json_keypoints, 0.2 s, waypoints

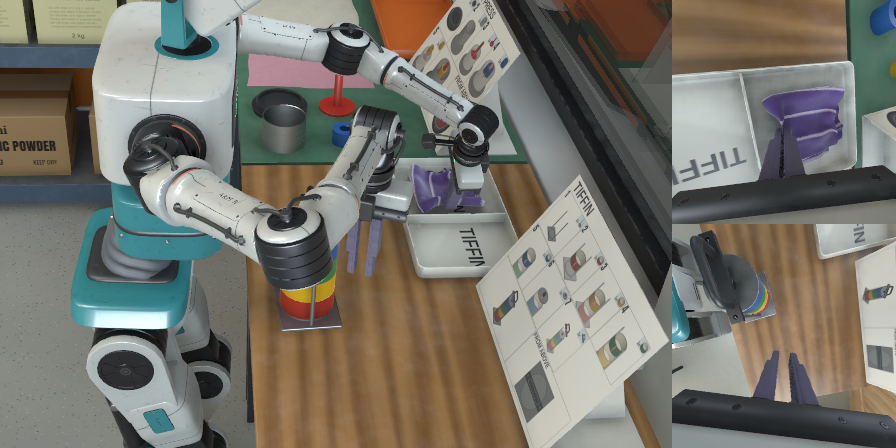R 357 -208 216, 0 0 -100, 95 -30 0, 18. L 595 237 25, -2 34 -94, -6 94 35, 3. Base. Camera 187 -1411 1222, 8 79 -61, 100 -5 7
{"right": {"points": [356.6, -208.4, 336.4, 338.7, -202.7, 216.4, 374.7, -214.1, 216.4]}, "left": {"points": [598.1, 195.7, 138.1, 594.6, 247.8, 29.4, 595.9, 226.4, 21.5]}, "base": [0.0, 0.0, 0.000]}

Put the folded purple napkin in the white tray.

{"right": {"points": [344.0, -240.5, 336.4, 325.9, -234.6, 216.4, 362.5, -246.2, 216.5]}, "left": {"points": [598.1, 197.5, 140.2, 594.2, 252.3, 32.0, 596.3, 218.3, 20.6]}, "base": [-0.1, 0.0, 0.000]}
